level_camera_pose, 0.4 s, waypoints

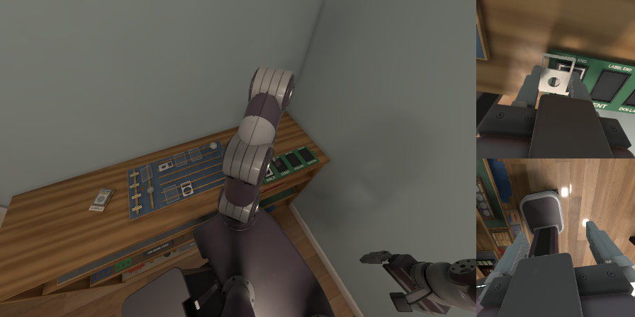R 401 548 -33, 0 100 0, 52 0 -85, 94. L 110 689 419, -1 100 1, 92 1 40, 47. Base. Head 59 56. Camera 741, 0 83 55, 100 0 0
R600637242500600500552500415094 L528672355499600501592501540047 B500500500 E500500

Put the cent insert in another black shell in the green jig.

L550673359500600501592500540045 E499500
